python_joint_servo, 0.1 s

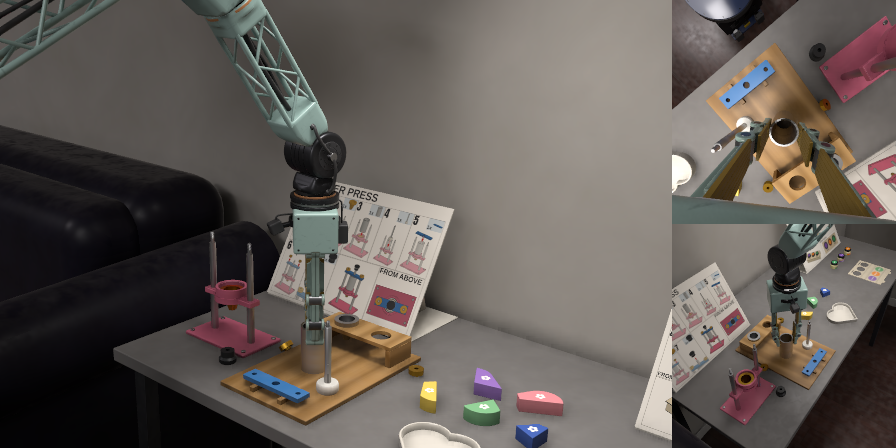R joints 9 55 91 0 34 36, 877 -140 879, 0 0 -100, 71 70 0, 51. Torso joints 223. Camera -228 -1145 1539, 72 62 -29, 66 -75 1
arm.servo_j([0.163, 0.966, 1.588, -0.003, 0.589, 0.630])
arm.gripper.move(0.051)
torso.move(0.223)

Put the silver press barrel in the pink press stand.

arm.servo_j([0.163, 0.957, 1.590, -0.003, 0.595, 0.630])
arm.gripper.move(0.041)
